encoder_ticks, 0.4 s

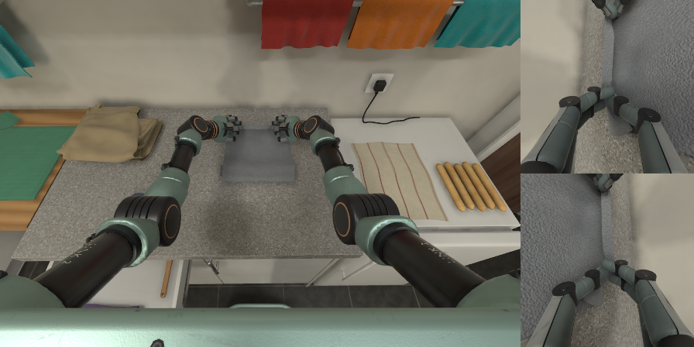R joints 41 -7 41 35 -40 -29, 761 -60 188, 65 47 -60, 68 0 73, 0, tips 0 -7 145, 12 0 145, -12 9 146. L joints 40 -4 43 38 -42 -30, 761 86 189, 65 -47 -60, -68 0 -73, 0, tips 0 5 145, 12 1 144, -12 -8 147. Torso joints 840. Base. Head 0 56. Camera 127 0 829, 55 0 -83, 0 -100 0
2510,1972,2511,2444,1594,1719,0,0,-7,145,12,0,145,-12,9,146,2500,2000,2534,2477,1574,1702,0,0,5,145,12,1,144,-12,-8,147,840,0,0,2048,2048,2687

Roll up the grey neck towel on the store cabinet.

2509,1972,2520,2438,1588,1727,67,0,-43,145,12,42,146,-12,42,146,2500,2000,2542,2470,1567,1711,67,0,44,145,12,-41,147,-12,-42,147,840,0,0,2048,2048,2687
